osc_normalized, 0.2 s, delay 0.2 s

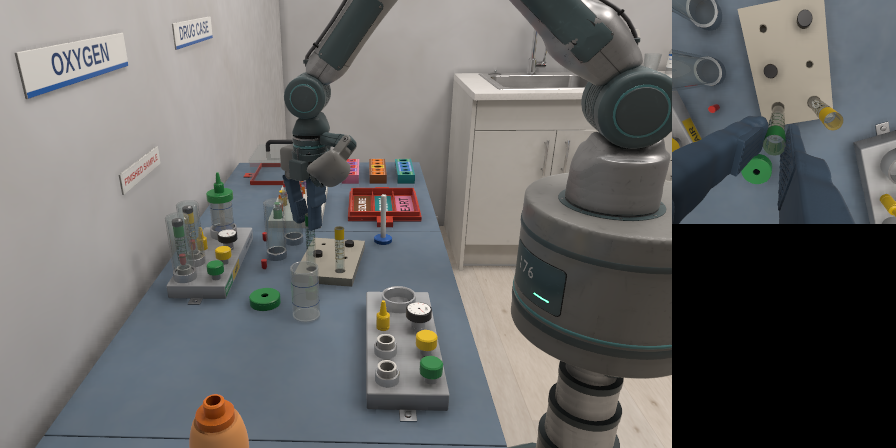R 532 -213 126, 0 0 -100, -62 78 0, 18. Base. Camera 722 763 549, -22 -89 -40, -97 24 -2

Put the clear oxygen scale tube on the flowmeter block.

[-0.020, 0.236, 0.170, 0.005, 0.007, 0.048, 0.67, 0.000, 0.000, 0.000]
